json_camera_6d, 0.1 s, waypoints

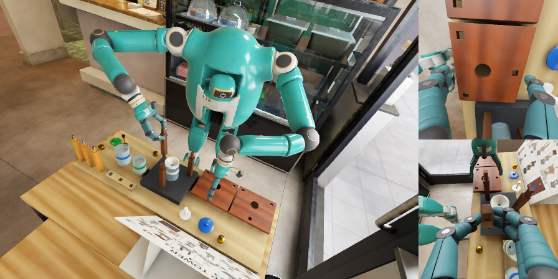R -190 -17 785, 52 79 32, -42 56 -72, 14, tips 0 -17 145, 12 14 146, -12 14 146. L 34 189 824, -16 72 67, -43 56 -71, 126, tips 0 75 145, 12 -74 146, -12 -74 146. Base. Camera 751, 15 -73 -67
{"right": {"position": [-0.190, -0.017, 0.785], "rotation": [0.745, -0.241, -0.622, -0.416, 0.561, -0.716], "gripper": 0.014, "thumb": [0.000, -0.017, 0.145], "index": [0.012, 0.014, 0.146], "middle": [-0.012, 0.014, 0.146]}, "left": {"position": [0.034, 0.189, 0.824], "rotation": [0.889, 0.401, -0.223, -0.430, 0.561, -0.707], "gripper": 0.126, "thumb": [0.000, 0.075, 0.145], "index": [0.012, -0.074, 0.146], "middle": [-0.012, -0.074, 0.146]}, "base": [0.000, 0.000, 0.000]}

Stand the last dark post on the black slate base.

{"right": {"position": [-0.191, 0.008, 0.810], "rotation": [0.742, -0.241, -0.625, -0.422, 0.557, -0.715], "gripper": 0.000, "thumb": [0.000, 0.009, 0.131], "index": [0.012, -0.005, 0.137], "middle": [-0.012, -0.008, 0.136]}, "left": {"position": [0.033, 0.189, 0.824], "rotation": [0.885, 0.405, -0.232, -0.438, 0.551, -0.710], "gripper": 0.126, "thumb": [0.000, 0.076, 0.145], "index": [0.012, -0.074, 0.146], "middle": [-0.012, -0.074, 0.146]}, "base": [0.001, 0.001, 0.000]}
